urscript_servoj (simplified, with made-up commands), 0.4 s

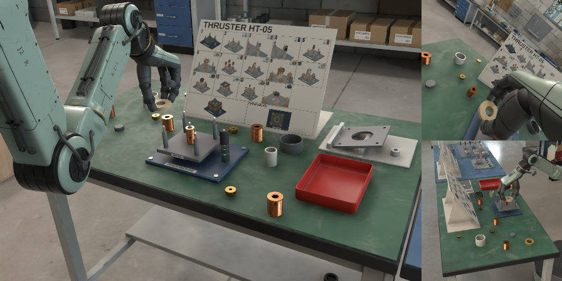R joints -29 5 119 -8 -87 12, 526 239 142, 1 1 -100, 97 26 1, 45, tips 19 24 149, 31 88 150, 8 88 149, -13 51 67. Torso joints 718. Base. Camera -88 -589 565, 61 64 -47, 71 -71 -5
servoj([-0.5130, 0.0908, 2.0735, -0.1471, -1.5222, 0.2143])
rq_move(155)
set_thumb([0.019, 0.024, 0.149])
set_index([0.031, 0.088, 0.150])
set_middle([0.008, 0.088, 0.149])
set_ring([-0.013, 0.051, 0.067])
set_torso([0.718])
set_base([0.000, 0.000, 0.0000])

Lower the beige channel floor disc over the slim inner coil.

servoj([-0.3000, 0.0501, 2.1134, -0.0237, -1.5138, 0.0354])
rq_move(188)
set_thumb([0.020, 0.033, 0.147])
set_index([0.030, 0.084, 0.149])
set_middle([0.008, 0.083, 0.148])
set_base([0.000, 0.000, 0.0002])
